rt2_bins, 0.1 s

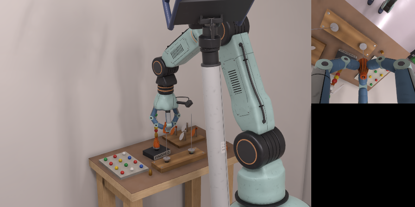R 418 34 158, 0 0 -100, -8 100 0, 17, tips 0 -16 132, 15 8 133, -14 8 132. Base. Camera -991 1041 937, 77 -53 -36, -57 -82 -2

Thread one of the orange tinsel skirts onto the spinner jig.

0 128 128 119 128 128 128 251 128 128 128 128 128 128 128 128 128 128 128 128
